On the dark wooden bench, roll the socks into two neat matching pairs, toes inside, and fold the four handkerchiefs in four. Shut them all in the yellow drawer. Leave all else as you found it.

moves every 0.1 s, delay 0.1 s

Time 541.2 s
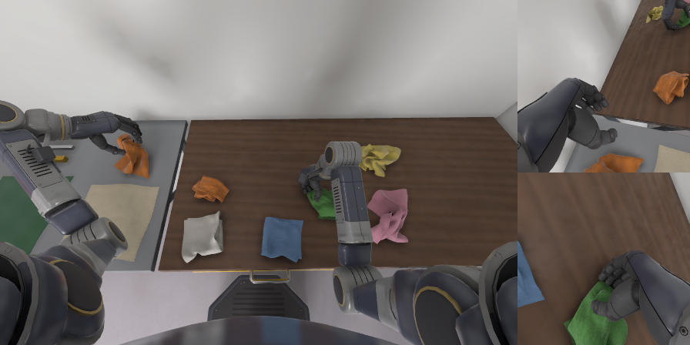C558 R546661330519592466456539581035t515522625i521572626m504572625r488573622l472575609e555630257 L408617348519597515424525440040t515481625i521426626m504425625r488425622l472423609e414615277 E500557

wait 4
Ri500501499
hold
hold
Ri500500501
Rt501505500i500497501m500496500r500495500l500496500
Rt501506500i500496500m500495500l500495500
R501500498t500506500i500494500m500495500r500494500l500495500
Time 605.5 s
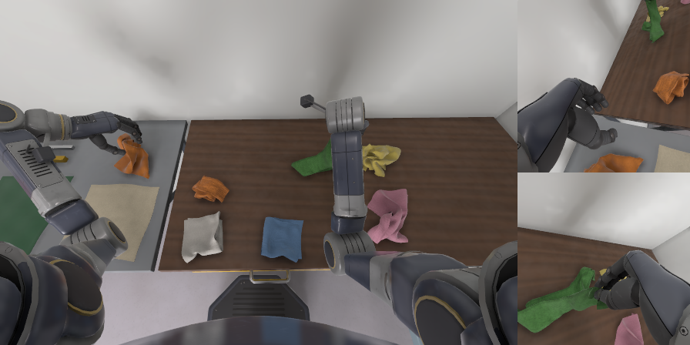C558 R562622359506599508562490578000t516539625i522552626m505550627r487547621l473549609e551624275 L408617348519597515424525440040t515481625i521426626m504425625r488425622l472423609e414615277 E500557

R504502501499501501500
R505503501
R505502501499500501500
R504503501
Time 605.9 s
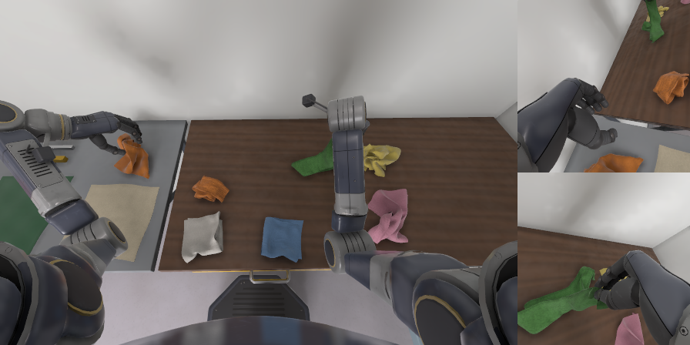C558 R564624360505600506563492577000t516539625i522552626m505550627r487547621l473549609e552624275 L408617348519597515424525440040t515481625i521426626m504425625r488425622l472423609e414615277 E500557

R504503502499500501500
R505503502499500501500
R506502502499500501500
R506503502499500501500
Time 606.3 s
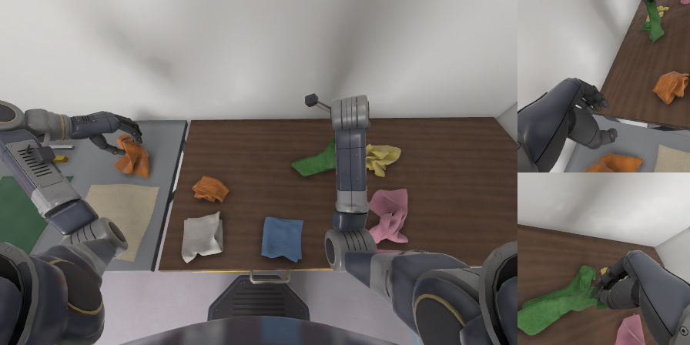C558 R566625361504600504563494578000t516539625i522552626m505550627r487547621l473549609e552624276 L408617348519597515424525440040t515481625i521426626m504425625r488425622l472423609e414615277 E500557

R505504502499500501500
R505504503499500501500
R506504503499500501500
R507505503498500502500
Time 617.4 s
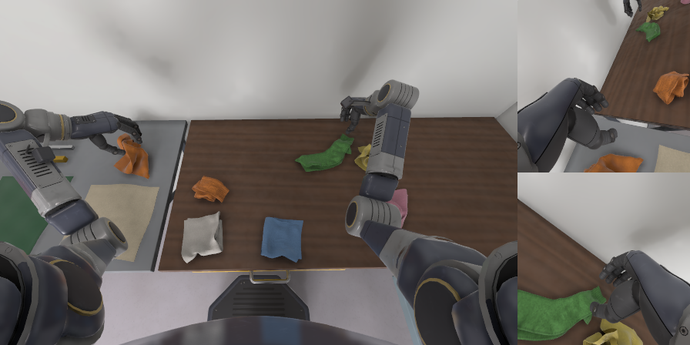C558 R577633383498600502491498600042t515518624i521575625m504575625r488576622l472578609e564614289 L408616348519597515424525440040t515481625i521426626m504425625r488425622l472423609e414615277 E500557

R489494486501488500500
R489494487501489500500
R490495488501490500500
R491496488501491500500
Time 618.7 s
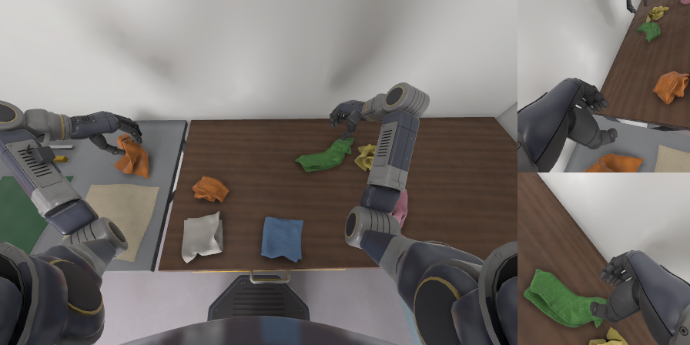C558 R568629373497600504461495592042t515518624i521575625m504575625r488576622l472578609e564618285 L408617348519597515424525440040t515481625i521426626m504425625r488425622l472423609e414615277 E500557

R498501497501495500500t500508499i500497500m500498500
R498501497501494500500t500503500i500499500m500499500
R499502497500493500500t500498500
R498502497500492500500
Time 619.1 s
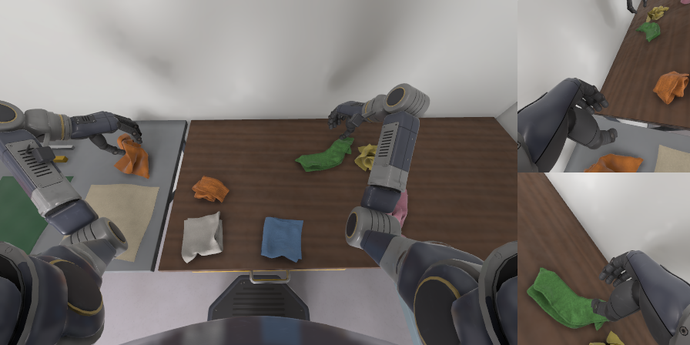C558 R567630373497600504453495588037t515522624i521574625m504574625r488575622l472577609e565617285 L408616348519597515424525440040t515481625i521426626m504425625r488425622l472423609e414615277 E500557

R498502497500491500500
R497503496500490500500
R496504496500490500500
R496504496500488500500
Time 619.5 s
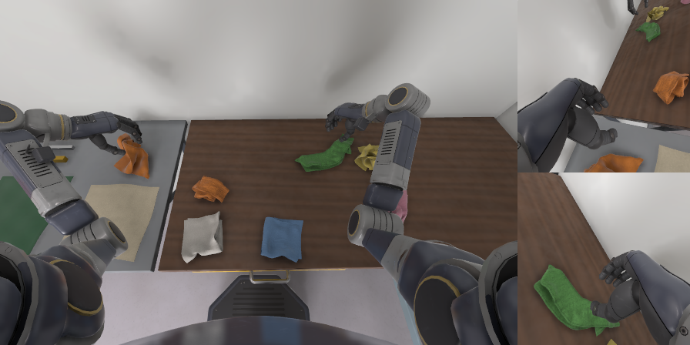C558 R565631371497600504440495580040t515519624i521574625m504574625r488575622l472577609e566617286 L408617348519597515424525440040t515481625i521426626m504425625r488425622l472423609e414615277 E500557

R496505496500487501500
R496506495500486501500
R495507495500485500500
R495508495500484500500
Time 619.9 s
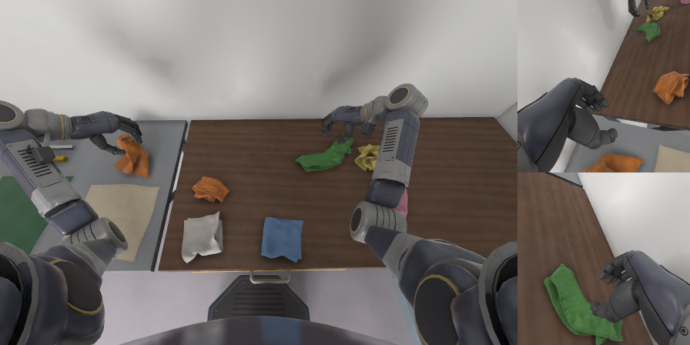C558 R563634370496600503425495565040t515519624i521574625m504574625r488575622l472577609e567615287 L408617348519597515424525440040t515481625i521426626m504425625r488425622l472423609e414615277 E500557

R495509495500483500500
R495509495501483500500
R495510494501482500500
R495510494500482500500
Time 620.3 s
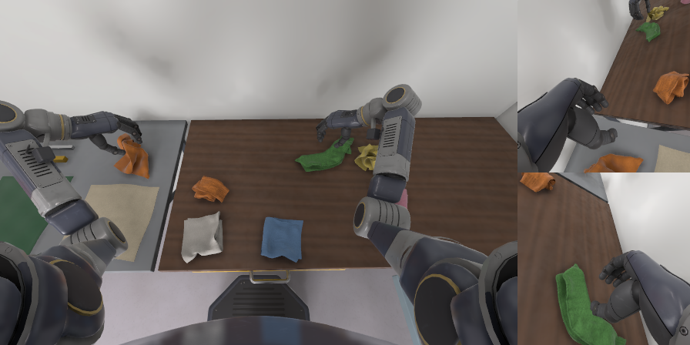C558 R561639368495600502410494543040t515519624i521574625m504574625r488575622l472577609e569613290 L408617348519597515424525440040t515481625i521426626m504425625r488425622l472423609e414615277 E500557

R495510495500483500500
R495510495500484500500
R495510495500485500500
R495510496500486500500
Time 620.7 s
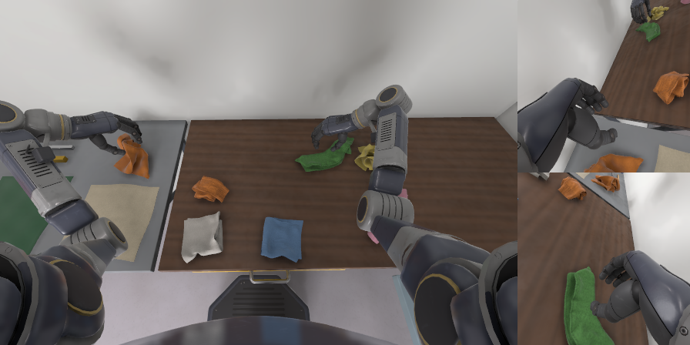C558 R558643366495600501402495519040t515519624i521574625m504574625r488575622l472577609e570610293 L408617348519597515424525440040t515481625i521426626m504425625r488425622l472423609e414615277 E500557

R496509496500486500500
R496509496500487500500
R497509497500489500500
R498508496500490500500
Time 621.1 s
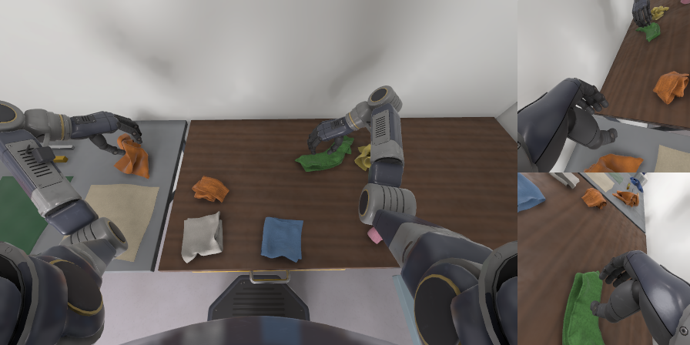C558 R557648365495600500400495500040t515519624i521574625m504574625r488575622l472577609e570607296 L408617348519597515424525440040t515481625i521426626m504425625r488425622l472423609e414615277 E500557

R498507496500491500500
R498507497500492500500
R498506498500493500500
R498505498501494500500
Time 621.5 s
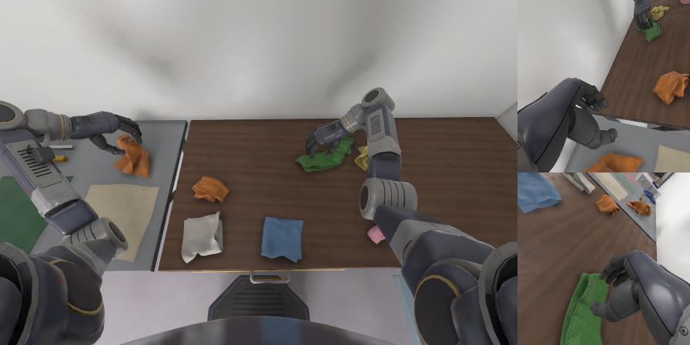C558 R556651364495600499401495487040t515519624i521574625m504574625r488575622l472577609e570605298 L408616348519597515424525440040t515481625i521426626m504425625r488425622l472423609e414615277 E500557

R499505497501494500500
hold
R500500499
hold
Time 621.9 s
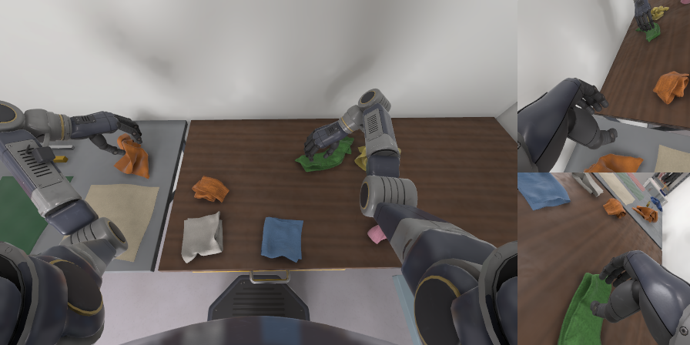C558 R555653364495600499402495482040t515519624i521574625m504574625r488575622l472577609e570604298 L408616348519597515424525440040t515481625i521426626m504425625r488425622l472423609e414615277 E500557

hold
R500501499
R500503499
R500504499500500501500
R501505499
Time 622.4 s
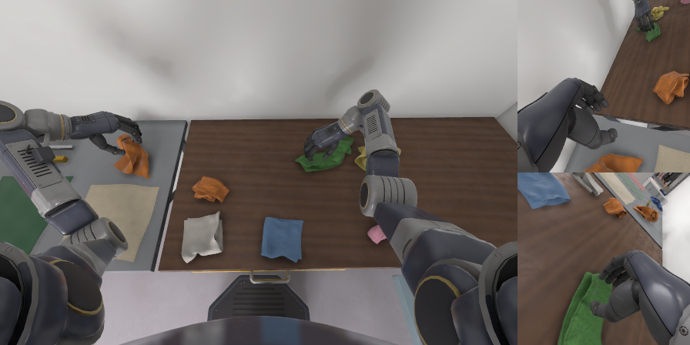C558 R555654364494600499402494482040t515519624i521574625m504574625r488575622l472577609e570604299 L408617348519597515424525440040t515481625i521426626m504425625r488425622l472423609e414615277 E500557

R501507498500500501500
R501508498
R500508499
R500508499499500501500
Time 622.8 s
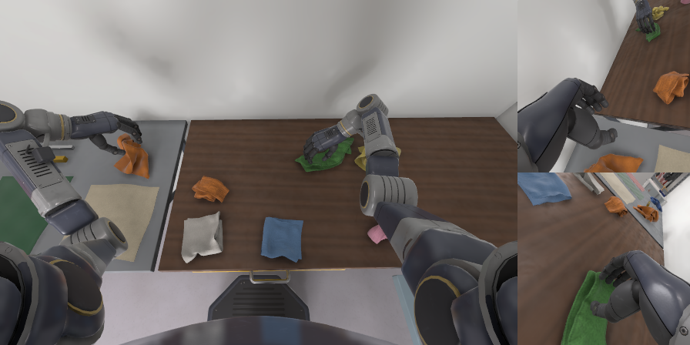C558 R555658364493600499402493482040t515519624i521574625m504574625r488575622l472577609e570603299 L408616348519597515424525440040t515481625i521426626m504425625r488425622l472423609e414615277 E500557

R500508499
R500506498
R500505498
R501503499
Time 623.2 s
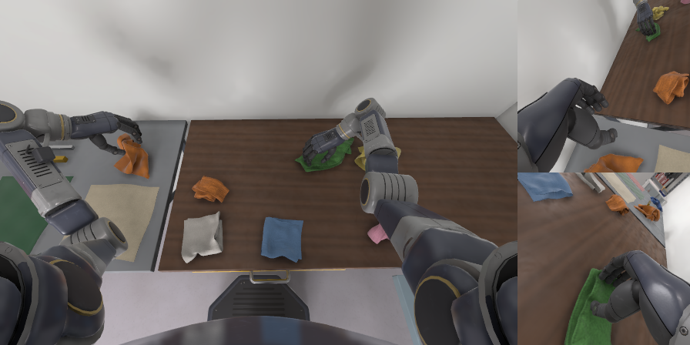C558 R555661364492600498402492482040t515519624i521574625m504574625r488575622l472577609e570602300 L408617348519597515424525440040t515481625i521426626m504425625r488425622l472423609e414615277 E500557

R501501499
hold
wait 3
R500500498500500501500
R500502498
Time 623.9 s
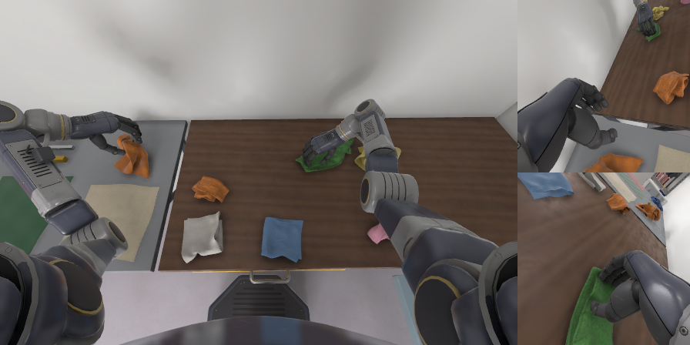C558 R555661364492600498402492482040t515519624i521574625m504574625r488575622l472577609e570602300 L408617348519597515424525440040t515481625i521426626m504425625r488425622l472423609e414615277 E500557

R500503499
R500503499
R500503498
R500503498t499500500
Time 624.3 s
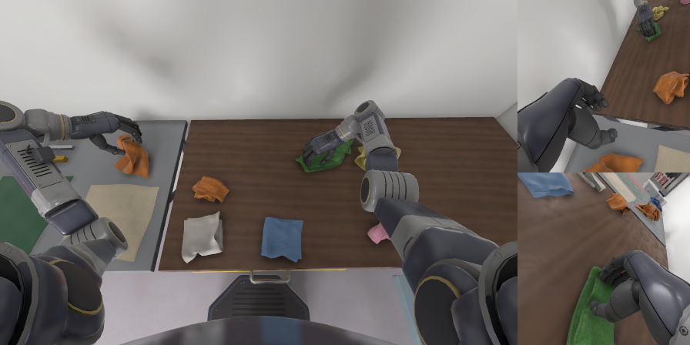C558 R555662364492600498402492482040t516519624i521574625m504574625r488575622l472577609e570601301 L408616348519597515424525440040t515481625i521426626m504425625r488425622l472423609e414615277 E500557

R500503498500500500500
R500504498
hold
Rt499499501
R499503498
Rt498499501
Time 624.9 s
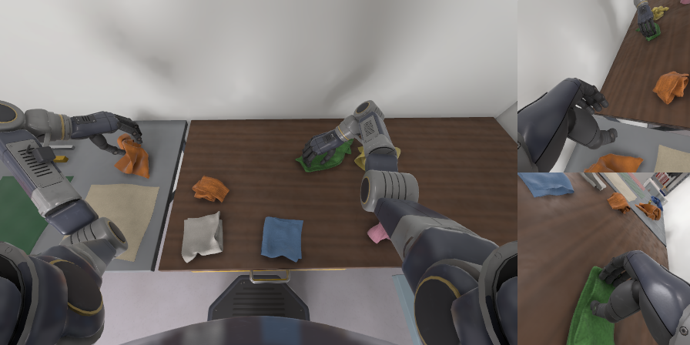C557 R555662364493600498402492482040t516519624i521574625m504574625r488575622l472577609e570602301 L408617348519597515424525440040t515481625i521426626m504425625r488425622l472423609e414615277 E500557

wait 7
Rt497499499
hold
hold
Rt497500500
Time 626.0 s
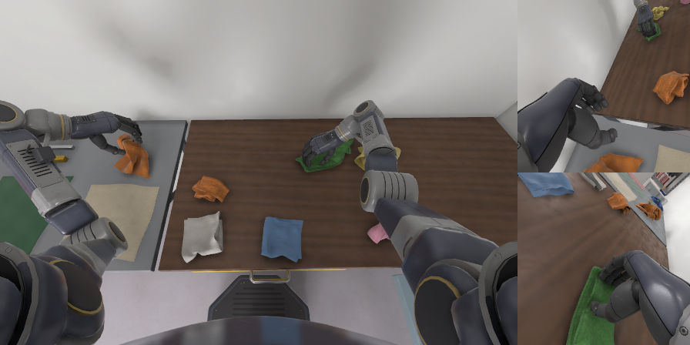C557 R555662364493600498402492482040t514519624i521574625m504574625r488575622l472577609e570602301 L408616348519597515424525440040t515481625i521426626m504425625r488425622l472423609e414615277 E500557

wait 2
Rt499503501i500497500m500496500r500495500l500496500
Rt500504500i500496500m500495500r500494500l500495500
Ri500496500m500495500r500494500l500495500
Rt501505500i500496500m500495500r500494500l500495500
Ri500496500m500495500r500494500l500495500
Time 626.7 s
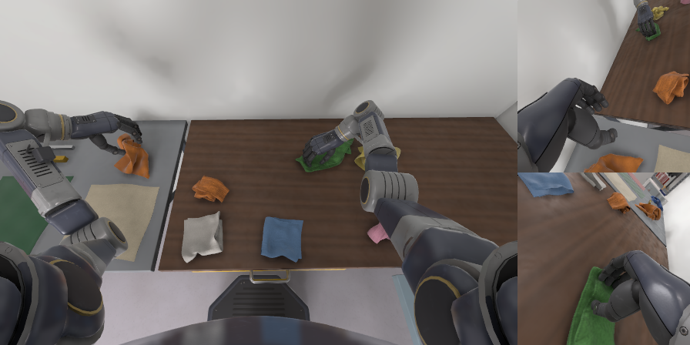C557 R555662364493600498402492482033t515522624i521570625m504569625r488568622l472572609e570602301 L408617348519597515424525440040t515481625i521426626m504425625r488425622l472423609e414615277 E500557

Ri500496500m500495500r500494500l500495500
Rt500504500i500496500m500495500r500494500l500495500
Rt500505500i500496500m500495500r500494500l500495500
Rt500505500i500496500m500495500r500494500l500495500
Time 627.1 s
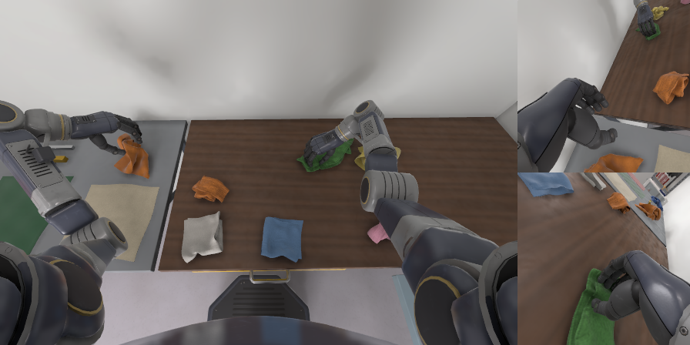C557 R555662364492600498402492482024t515525624i521565625m504563625r488561622l472565609e570602301 L408616348519597515424525440040t515481625i521426626m504425625r488425622l472423609e414615277 E500557

R500504497t500505500i500496500m500495500r500494499l500495500
Rt500505500i500495500m500495500r500494499l501495500
Rt500506500i500495500m500495500r500494500l501495500
Rt501506500i500495500m500495500r500495500l500495500
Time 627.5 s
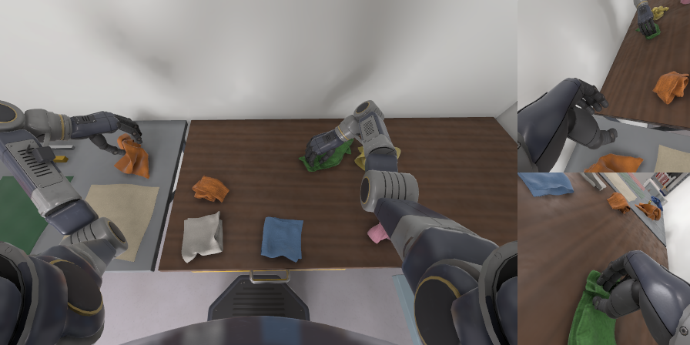C557 R555662364492600499402492482014t514529624i521560625m504557626r487553621l472559609e570602301 L408616348519597515424525440040t515481625i521426626m504425625r488425622l472423609e414615277 E500557

R500503498t501506500i500495500m500494500r500495500l500495500
Rt501506500i500495500m500494500l500495500
Rt500506500i500495500m500494500l500495500
R500504497t500507499i500494499m500495499l500496500
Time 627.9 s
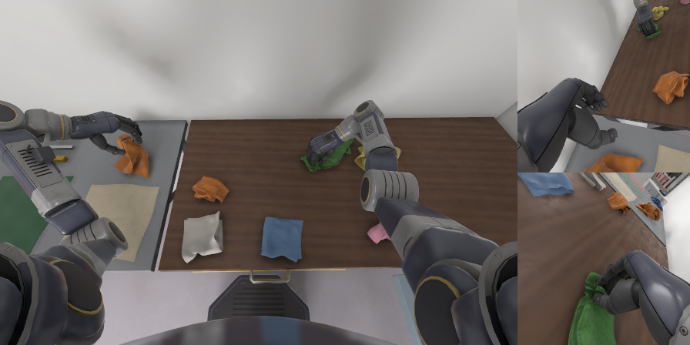C557 R555662364492600498402492482004t515534625i521554626m504551626r487548622l472552609e570601301 L408617348519597515424525440040t515481625i521426626m504425625r488425622l472423609e414615277 E500557

Rt500503499i500494499
R500504497t500506498i500497499
Rt502521493i499491496m500493496
Rt504535485i498484492m501489494
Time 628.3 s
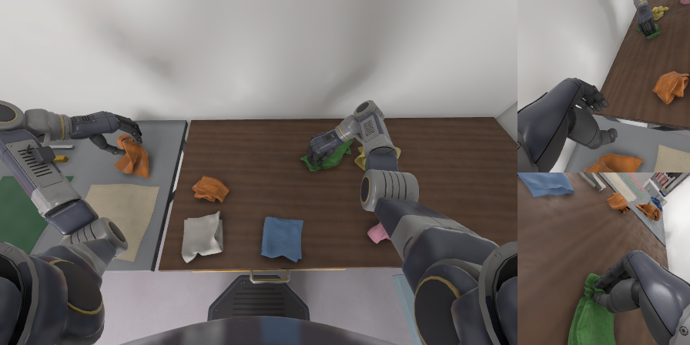C557 R555662364492600499402492482001t515534625i521550625m504550627r487547622l472549609e570602301 L408617348519597515424525440040t515481625i521426626m504425625r488425622l472423609e414615277 E500557

Rt506545476i498480489m502487492
Ri497479489
Rm501487493
Rm503487493
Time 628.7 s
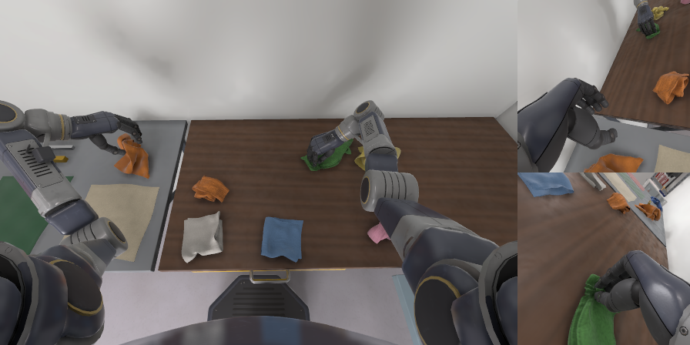C557 R555663364492600498402492482000t515538625i521551626m502548626r487547622l472549609e570602301 L408616348519597515424525440040t515481625i521426626m504425625r488425622l472423609e414615277 E500557

hold
R500504497
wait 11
R500503497
hold
R500504497
hold
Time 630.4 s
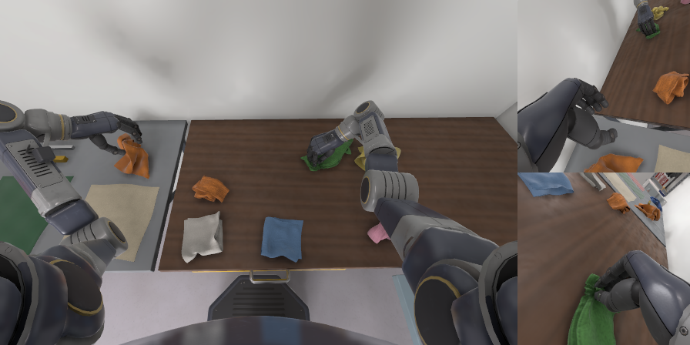C557 R555663364492600499402492482000t515538625i522551626m504549626r487547622l472549609e570602301 L408616348519597515424525440040t515481625i521426626m504425625r488425622l472423609e414615277 E500557

hold
R499503497500500498500
R498501497500500496500
R497500497500500495500
R497499497501500495500
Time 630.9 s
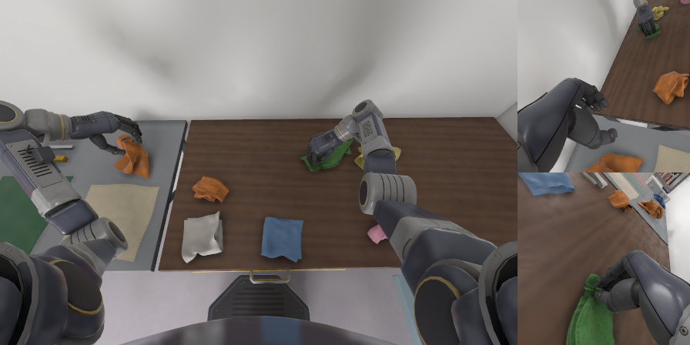C558 R554662364497600499402496482000t515538625i522551626m504549626r487547622l472549609e569604299 L408617348519597515424525440040t515481625i521426626m504425625r488425622l472423609e414615277 E500557

R497498497501500495500
R496497497501500495500
R496496497501500495500
R496496497501500494500
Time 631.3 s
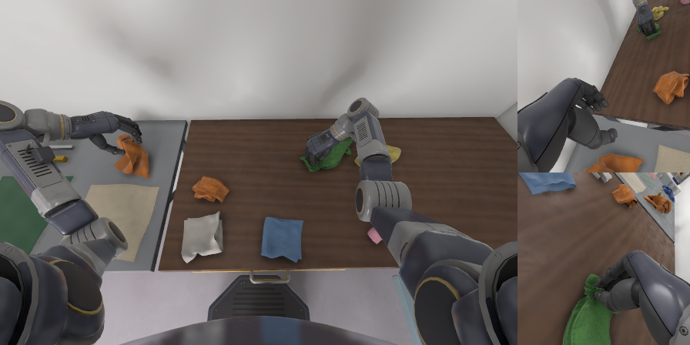C558 R553661363504600500402504482000t515538625i522552626m504549626r487547622l472549609e568607297 L408616348519597515424525440040t515481625i521426626m504425625r488425622l472423609e414615277 E500557

R497495498501500493500
R497495498501500493500
R496495498502500493500
R495495498502500492500
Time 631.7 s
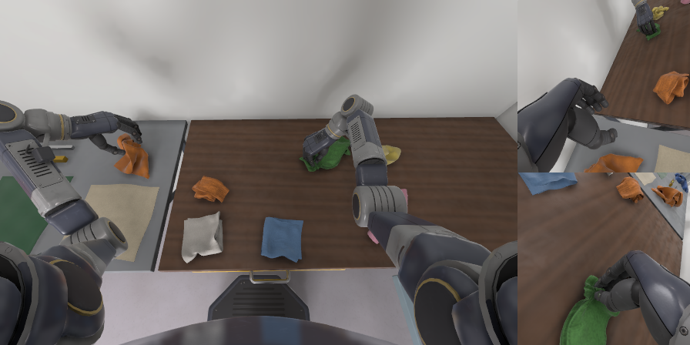C558 R552659363515599502403515482000t515538625i522552626m504549626r487547622l472549609e566609295 L408616348519597515424525440040t515481625i521426626m504425625r488425622l472423609e414615277 E500557

R494495498502500491500
R495495497502500491500
R495495497502500490500
R494495498502500490500
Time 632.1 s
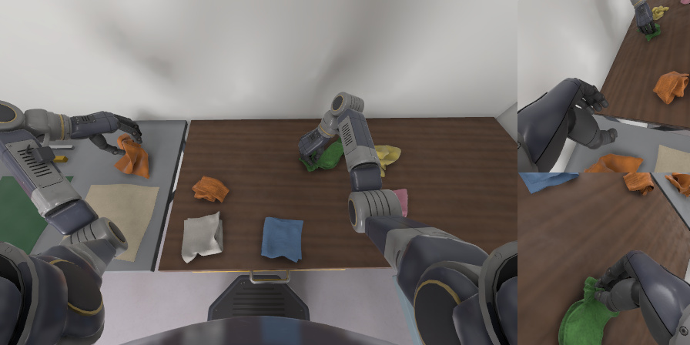C558 R550657362529596505406530483000t515538625i522552626m504549626r487547622l472549609e564611293 L408616348519597515424525440040t515481625i521426626m504425625r488425622l472423609e414615277 E500557

R494496498502500490500
R494497497502500489500
R494498497502500488500
R494498498502500488500
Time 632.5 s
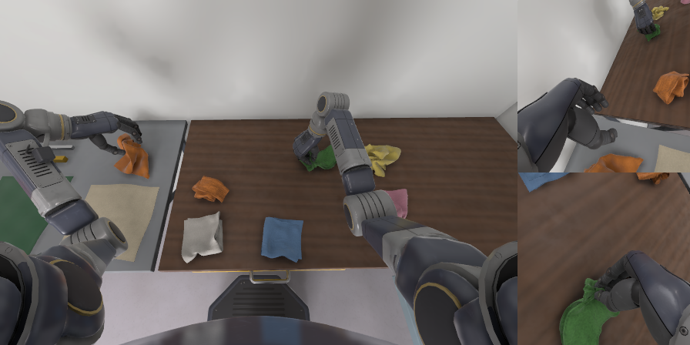C558 R548656362545589508412546484000t515538625i522552626m504549626r487547622l472549609e562612293 L408617348519597515424525440040t515481625i521426626m504425625r488425622l472423609e414615277 E500557

R493497498503500488500
R493497497503499487500
R494498497502500487500
R494498497502500488500
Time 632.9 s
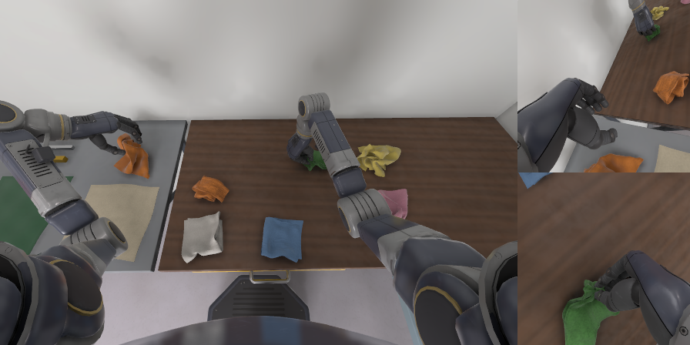C558 R545655361561578511423562486000t515538624i522552626m504549626r487547622l472549609e559612293 L408617348519597515424525440040t515481625i521426626m504425625r488425622l472423609e414615277 E500557

R494498498503500488500
R494498498503500487500
R494499498502500487500
R494499498502500488500
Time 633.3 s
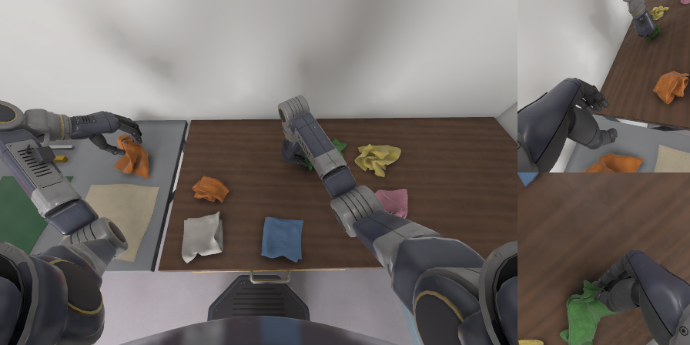C558 R543653361575565513437576488000t515538624i522552626m504549626r487547622l472549609e555611294 L408617348519597515424525440040t515481625i521426626m504425625r488425622l472423609e414615277 E500557

R495499498503500489500
R495499497503500489500
R495500497502500489500
R495500498502500490500
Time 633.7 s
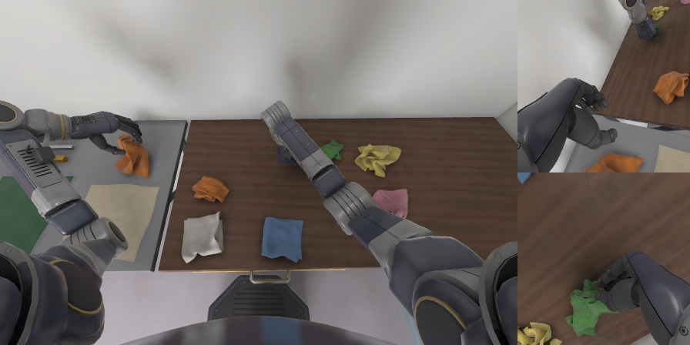C558 R541653360585550515451587491000t515538624i522552626m504549626r487547622l472549609e552610296 L408617348519597515424525440040t515481625i521426626m504425625r488425622l472423609e414615277 E500557

R496499498502500490500
R497499498502500490500
R497500498502500491500
R497501498501500492500
